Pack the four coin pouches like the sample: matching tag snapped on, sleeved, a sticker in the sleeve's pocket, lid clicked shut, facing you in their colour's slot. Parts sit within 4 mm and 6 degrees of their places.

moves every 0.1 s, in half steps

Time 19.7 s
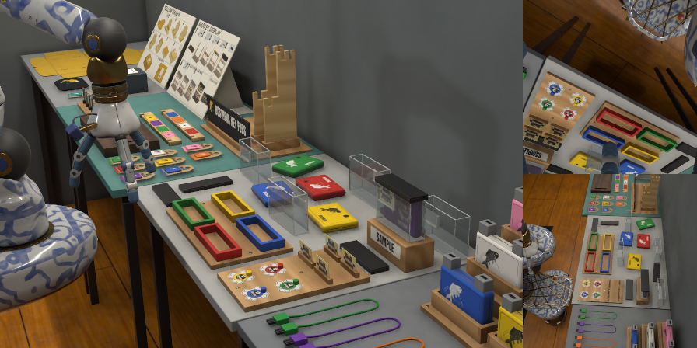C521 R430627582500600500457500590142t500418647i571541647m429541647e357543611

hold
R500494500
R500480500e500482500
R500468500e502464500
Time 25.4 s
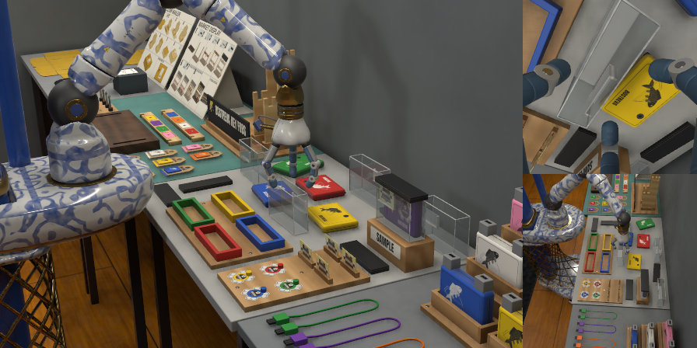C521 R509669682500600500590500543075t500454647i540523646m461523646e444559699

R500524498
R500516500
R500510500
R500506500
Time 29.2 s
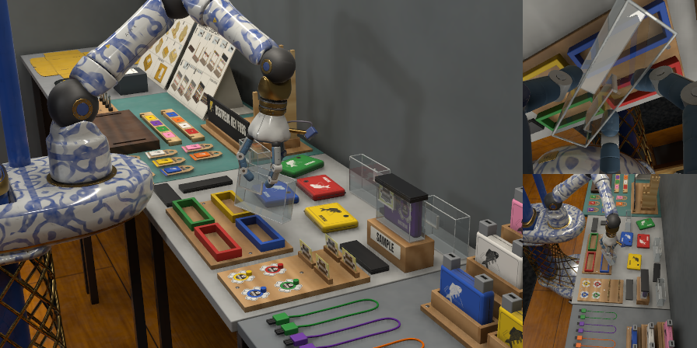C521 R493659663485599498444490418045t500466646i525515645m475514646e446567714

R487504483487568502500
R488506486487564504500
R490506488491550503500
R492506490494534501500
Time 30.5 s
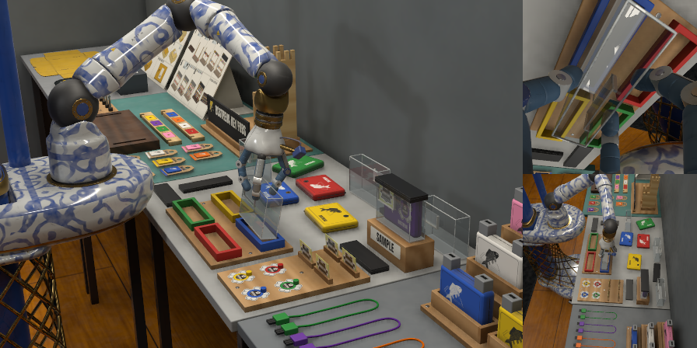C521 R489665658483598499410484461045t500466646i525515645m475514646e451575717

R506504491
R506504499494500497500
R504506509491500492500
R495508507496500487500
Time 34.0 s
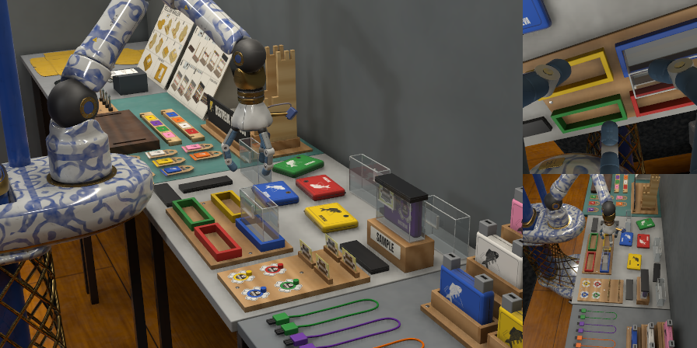C521 R487657683500600500464501407075t500454647i539523647m460523647e429557723

R503494576500432500500
R503494576502432500500
R501496575502432500500
R501496575500432500500
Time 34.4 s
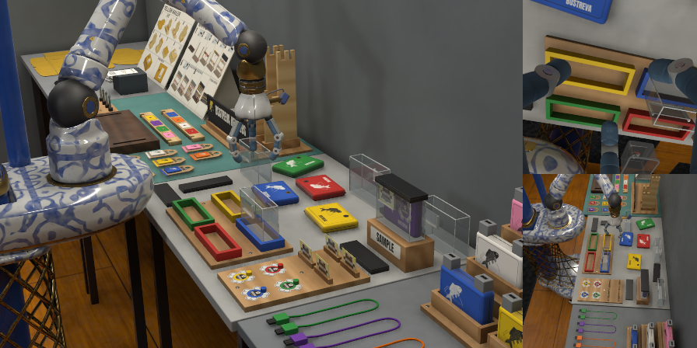C521 R488656700500600500517500401075t500454647i539523647m460523647e422554723

R501496575500432500500
R501498575500432500500e484498507
R503500576502434500500e488500510
R503500576502434500500
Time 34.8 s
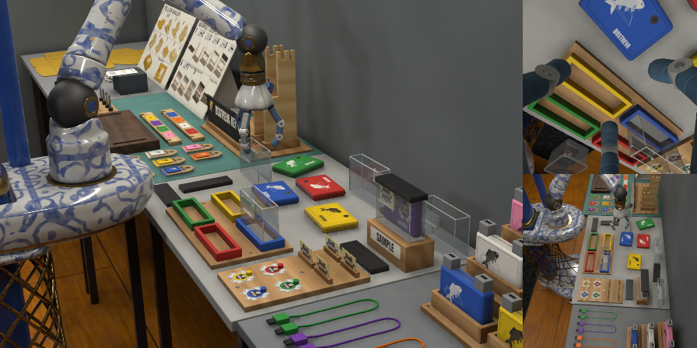C521 R488656717500600500564500423075t500454647i539523647m460523647e418553725

R501502573500432500500
R501504573500432500500
R501504575502434500500
R503506576502432500500
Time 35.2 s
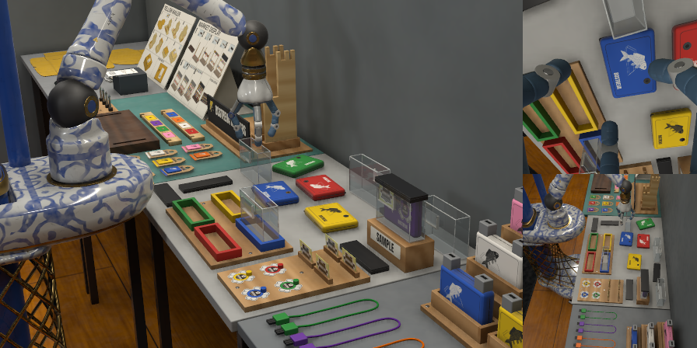C521 R488657734500600500594500467075t500454647i539523647m460523647e418554727

R503508576502432500500
R501512575502434500500
R501516573502434500500e508520522
R502520569500436500500
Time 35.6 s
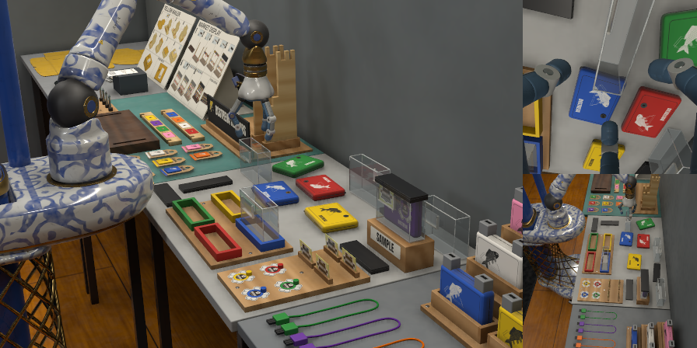C521 R488660751500600499598501518075t500454647i539523647m460523647e420558731

R500524557500450500500
R502528537502468500500
R501520518502482498500
R499508506
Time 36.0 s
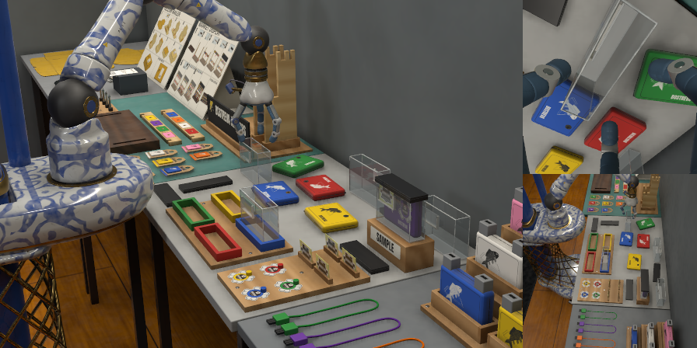C521 R489665758500600499592500540075t500454647i539523647m460523647e422562734

hold
hold
R502508498
R502520498
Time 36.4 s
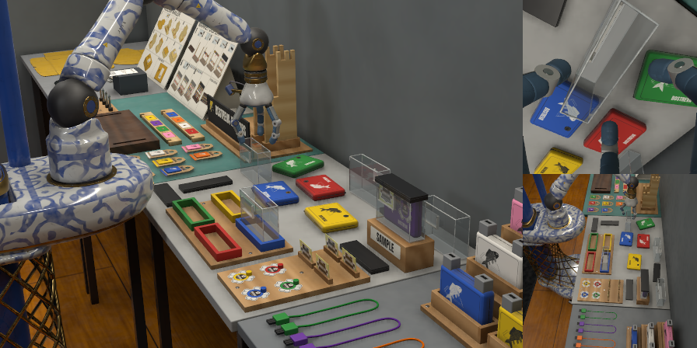C521 R489666758500600500592500539075t500454647i539523647m460523647e422562734

R502526498
R502526498
R500522498
R498516500
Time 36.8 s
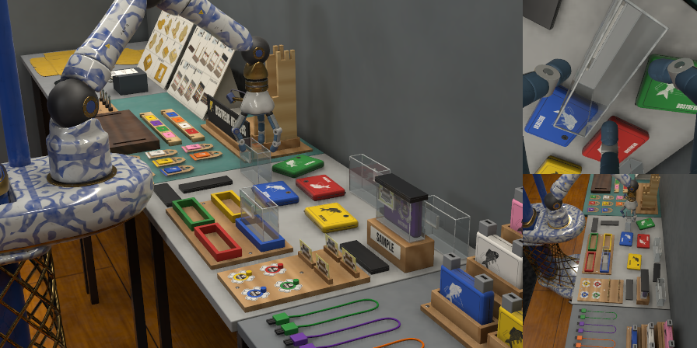C521 R489671758500600500592500539075t500454647i539523647m460523647e424564735

R500512500
R500506500
R500502500
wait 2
R498500500t500503500i497499500m503499500
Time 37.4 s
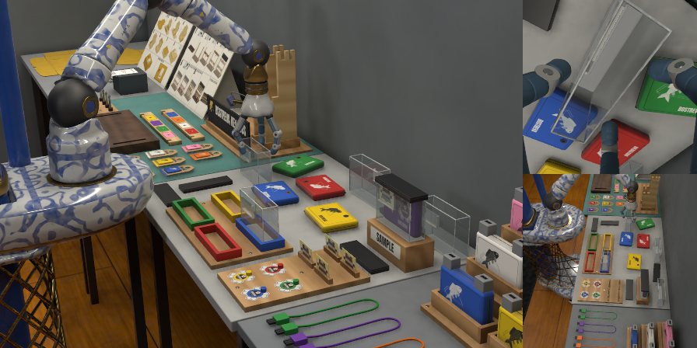C521 R489673758500600500592500539075t500454647i539523647m460523647e425565736

R498502500t500508500i493496500m508496500
R498502500t500512500i490494500m511494500
R498502500t500512500i490494500m511494500
R498502500t500503499i496498499m504498499
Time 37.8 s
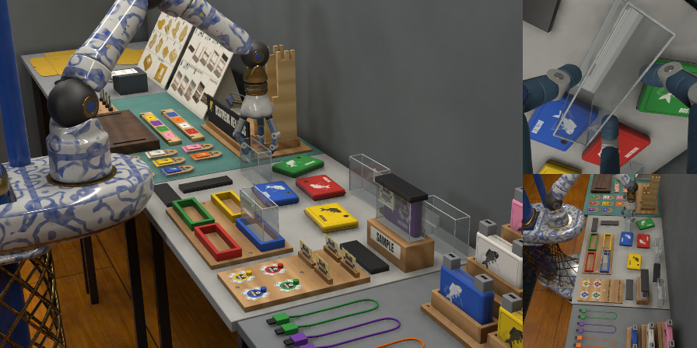C521 R488674758500600500592500539054t500466647i531518647m470518647e425565736

R498498500t500505499i493496498m507496498
R500478500t500509497i490493496m510493496
R500456498500498502500i490494497
R498444489t500511497i492494497m508494497
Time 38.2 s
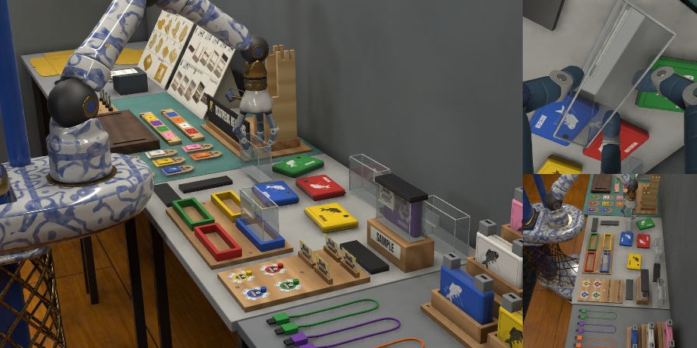C521 R488669758500600500592500540045t500467646i524516645m476516645e424563734

R494442475500500502500i495494498m505494498
R489452439501500506500t500510498i494494498m506494498
R484466406500500510500e490464455
R479478389498500510500e494468454
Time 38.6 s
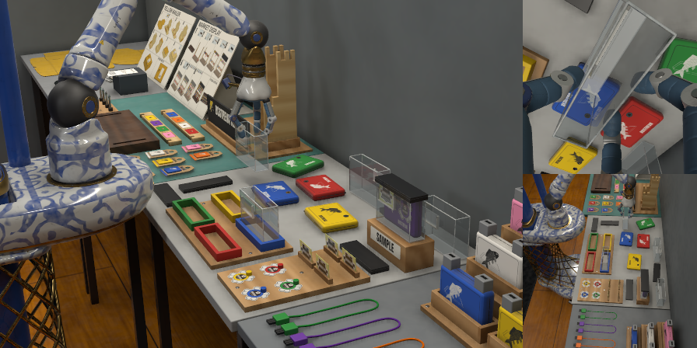C521 R486659745496600500592504540043t500467647i522516645m477516645e421555726

R478488384498500512500
R477496380498500512500
R477502380498502512500
R478508384496500511500
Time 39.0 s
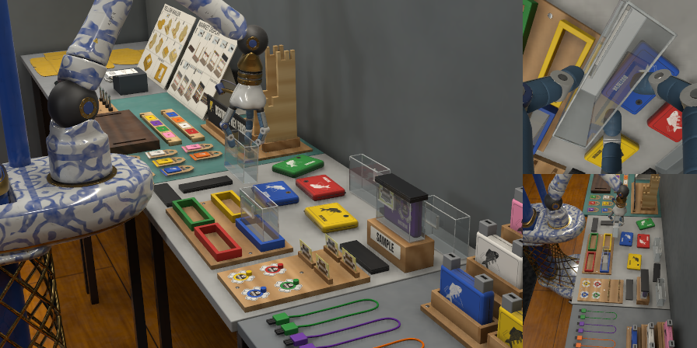C521 R480657719488599500591511540042t500467647i522516645m478516645e421549715

R481514393496500509500
R486518420499500508500
R491518450499500506500
R496512477
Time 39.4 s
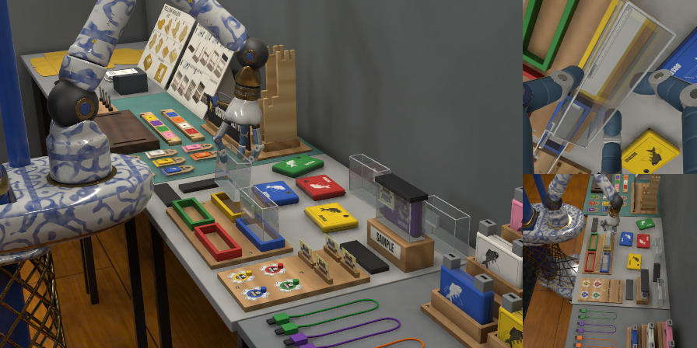C521 R477661701482598499590517540042t500467647i522516645m478516645e425549709

R499504494
hold
R500500500498500500500
hold
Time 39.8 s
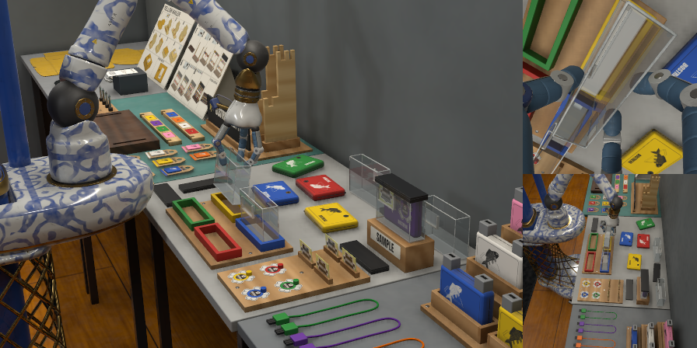C521 R477662700482598498590517539042t500467647i522516645m478516645e425549709

R500500500500500502500
R504508503499500506500
R507516505498500510500
R506518503e523522520
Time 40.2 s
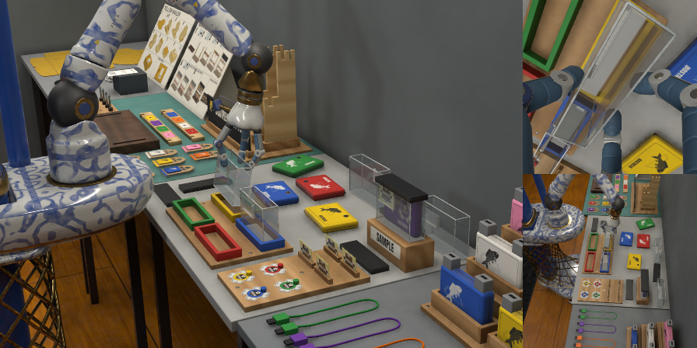C521 R477664700478597497589522539042t500467647i522516645m478516645e429552711

R502516500500500502500e512514514
R503508494e508506501
R508504491t500510497i496493498m504493498
R508504499494500497500
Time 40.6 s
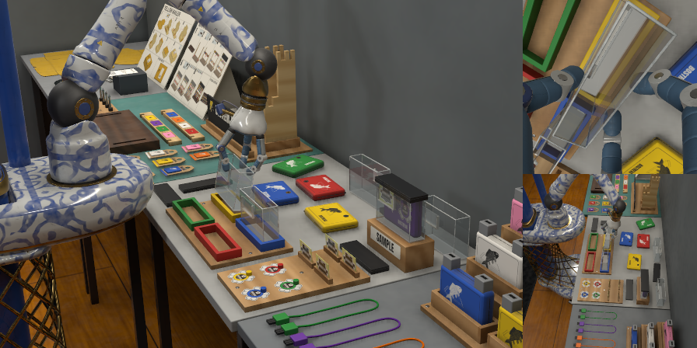C521 R479666699477597497589523539042t500467647i522516645m478516645e431554713

R504506511491500494500
R493506507496500487500
R484504497504500480500
R481502493508500479500
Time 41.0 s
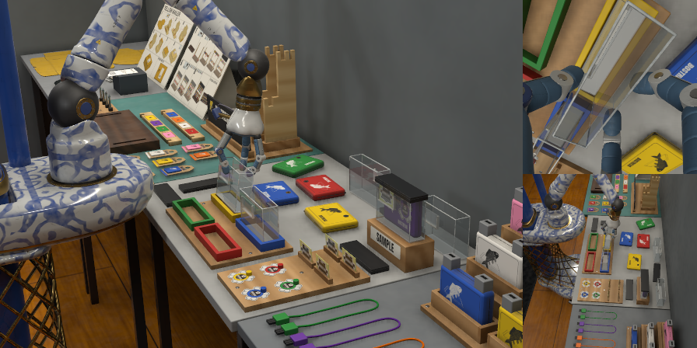C521 R478667700486599495591515539042t500467647i522515645m478515645e427551713

R483504493509500481500
R488510498506500489500
R494514499i495494498m505494498
R498514500
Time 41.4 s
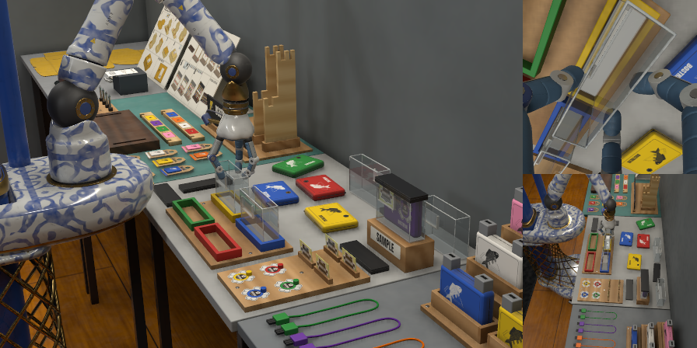C521 R475670699495600499592505539042t500467647i522515645m478515645e423548709

R498510500
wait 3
Rt500505499i498497499m502497499
R500498500t500499500i500499500m500500501
Ri501500500m499500500
Rt500499500i502501500m498501500
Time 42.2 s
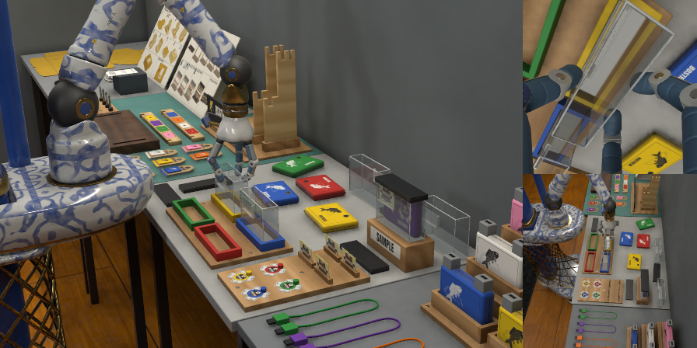C521 R475671699495600499592505539044t500465647i522516645m478516645e424548710

Rt500499500i502501500m498501500
Rt500498500i503501500m497501500
Rt500492500i510504501m490504501
Rt500489499i514506501m486506501
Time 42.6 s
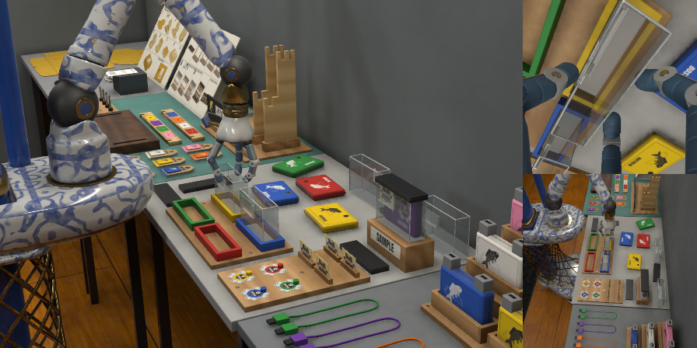C521 R475671699495600499592505539057t500459647i529519646m471519646e424548710

Rt500492499i513505501m487505501
hold
hold
Ri502501500m498501500
Rt500495502i506503502m494503502
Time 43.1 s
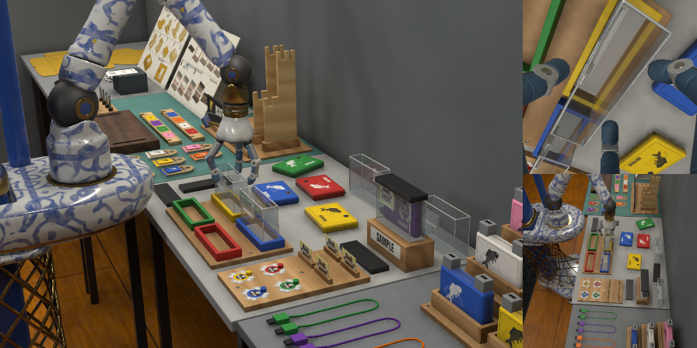C521 R475671699495600499592505539075t500453646i539523646m461522647e424548710

Rt500484503i516509503m485509503
Rt500473501i525514501m475514501
Rt500474499i525515498m475515498
Rt500481497i517510497m482510497
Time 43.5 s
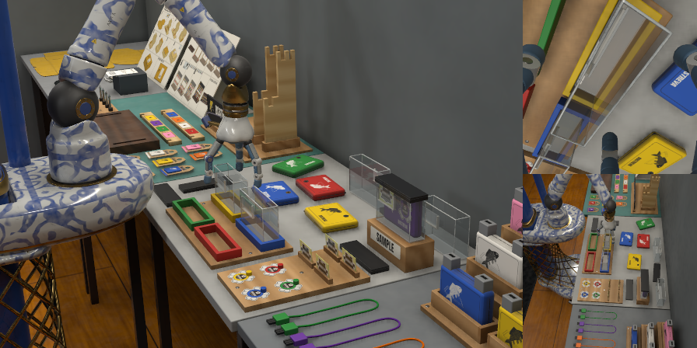C521 R475671699495600499592505539119t500432649i558534649m442534649e424548710

hold
Rt500496499
hold
hold
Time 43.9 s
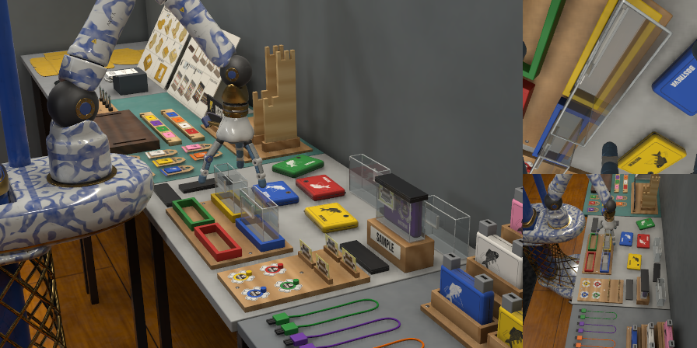C521 R475671699495600499592505539142t500418646i570541647m429541647e424548710

R500476500t500506500i498498500m502499500
R501454494t500512500i493496500m507496500
R510452469500498500500t500512500i490494500m510494500
R521456441500494498500t500510500i490495500m509495500
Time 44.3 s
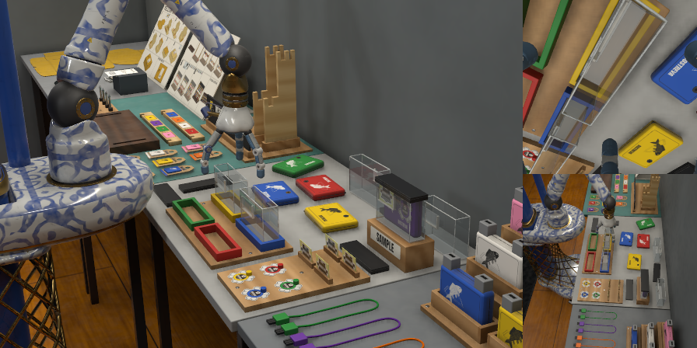C521 R476663697495600499592505540130t500429647i564537647m436537647e420545706

R532466410500492498500t500506500i491495500m509495500
R536474389500492500500t500505500i491495500m509495500
R540482379500492500500t500504500i491494500m509495500e542514469
R542490378500490498500t500505500i491494500m509495500e549520466
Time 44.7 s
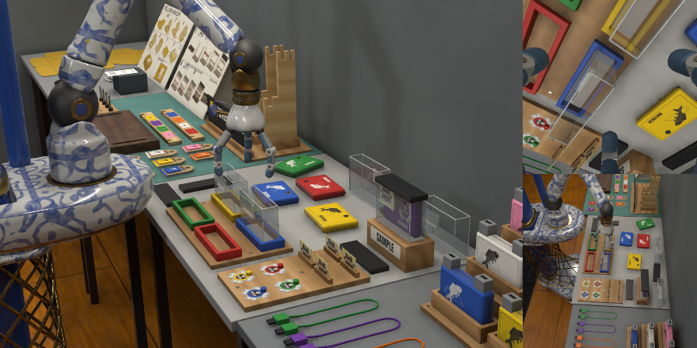C521 R483657677496600499589504545110t500436647i554531647m446531647e426546698

R541496375501490496500t500507500i490494500m509495500e554524459
R541502375501490496500t500508500i490495500m509495500
R540508377498490498500t500508500i490495498m509495500
R540514377498492498500t500508500i490494494m510494496
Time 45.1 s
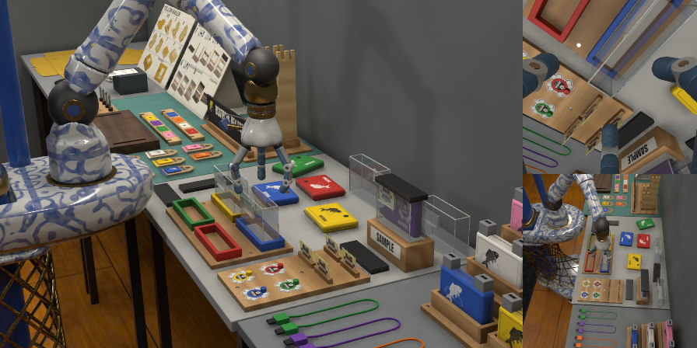C521 R493657646497600500585503553084t500445647i540524646m458525647e439553687

R540522379498492498500t500508500i490494490m510494492
R542532381499490496500t500508500i489494488m510494488
R541544385499490496500t500510494i490494491m510494489
R536556391499492496500t500512490i492495495m509495493e548576425
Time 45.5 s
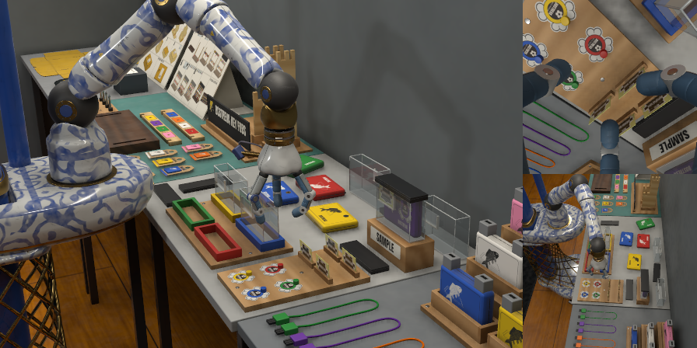C521 R502664619498600500581502559056t500456646i527516634m471517635e451566670

R531574408501494496500t500512487i498499498m503498497
R525586429499494496500t500512491i497498500m503498499
R516578458i498499500m503498500
R509560485t500506499
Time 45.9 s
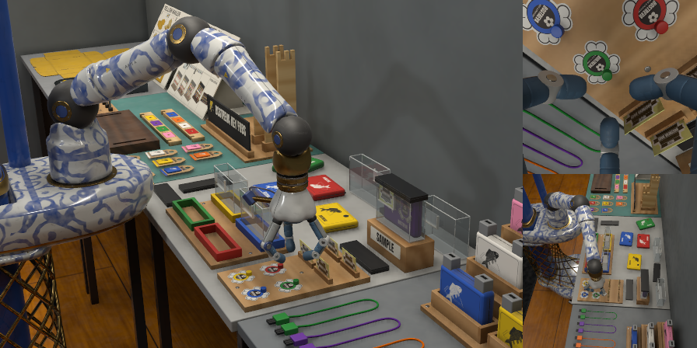C521 R506679603499600500578501562040t500470633i523513632m476514632e458582657

R504532499t500497503i496497498m505497498
Rt500507497i483490489m517491489
R500500502500500500500t500498499i501500500m500500501
Rt500504498i504502502m497502502
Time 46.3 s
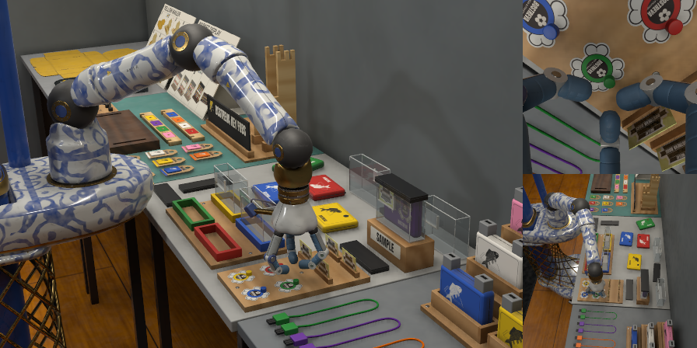C521 R507685602500600500578500562020t500475632i513507627m487508627e459585656

Rt500500501i509506505m491505505
hold
hold
R500500500
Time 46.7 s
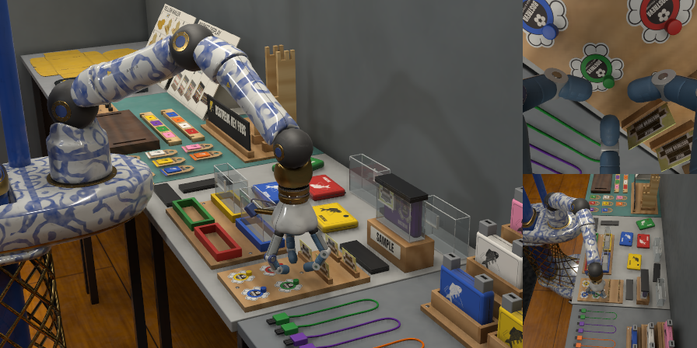C521 R507685602500600500578500562034t500475633i522513632m478513632e459585656

hold
Ri500500501
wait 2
R500508500t500505500i496497500m504498500
R500516498
R500520498t500505500i495497500m504498500
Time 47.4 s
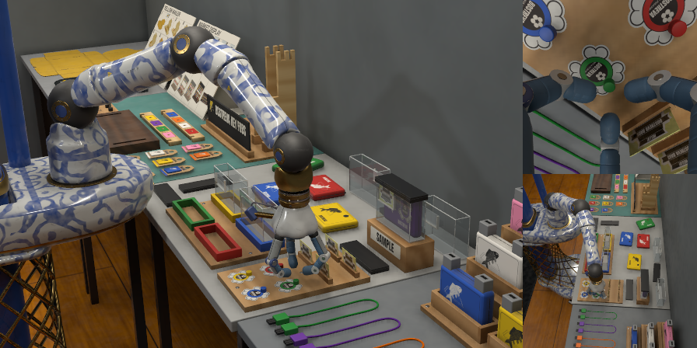C521 R507687602500600500578500562028t500479633i519511633m481511632e460586655

R500522500t500503500i495497500m504498500
R500518500t500503500i495497500m504497500
R500514500t500503500i495497500m504497500
R498510500t500504500i495497500m504497500
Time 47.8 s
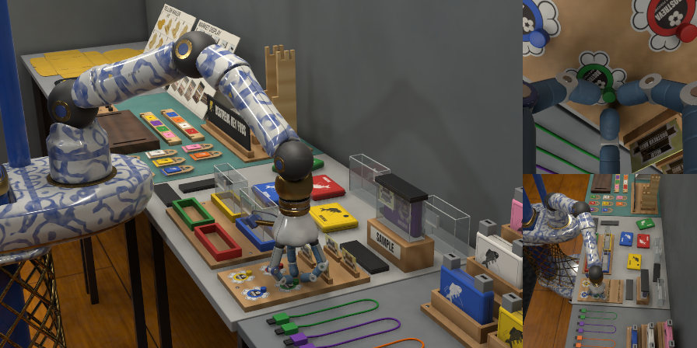C521 R507691602500600500578500562016t500483633i513507633m486508632e460588655

R498506500t500504500i495497500m504498500
R500504500t500505499i495497499m504498500
Rt500505499i495497499m504498500
R500502500t500505500i499500500m501500500
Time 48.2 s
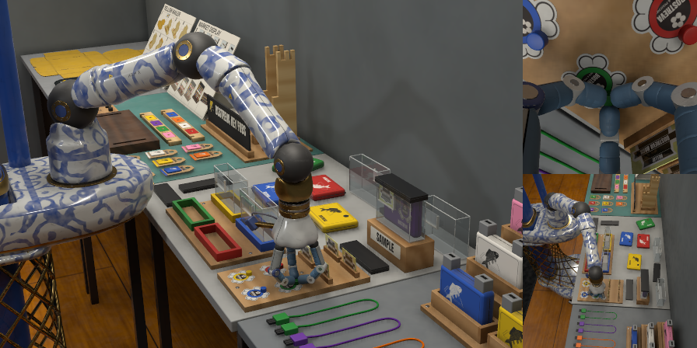C521 R507692602500600500578500562007t500488633i509505633m489506633e460589655

Rt500500499i498499499m502499499
R500504500t500502498i495497496m505497496
R500506500
hold
R500504500
hold
Ri495498497
R500500500
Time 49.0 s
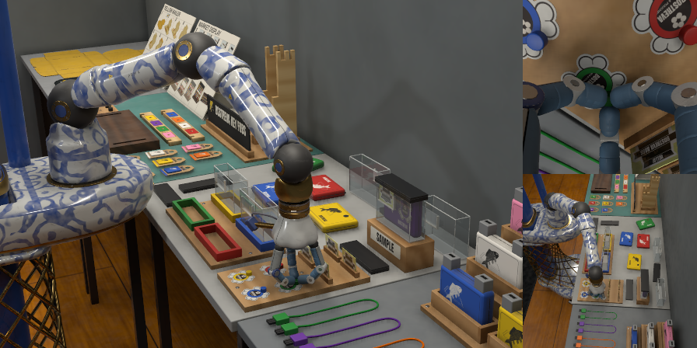C521 R507692602500600500578500562007t500488632i509504632m489506632e461589654

R500480500
R500452500
R500420510500496500500t500503498i495498496m505498497
R502400525500492500500i494497496m506497497e482440533
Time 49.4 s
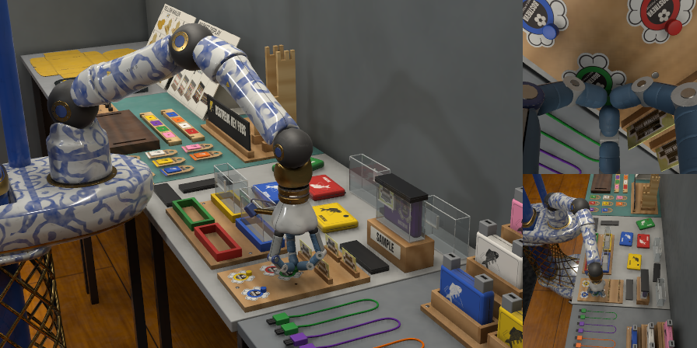C521 R507682603500600500578500563006t500488632i508504632m489506632e458582656

R502404555500484500500t500504497i493497495m507497496e479434551
R505422586500474500500i492496495e475434561
R505442607502466500500t500505496i492496494m508496494e472440564
R505460617502464502500
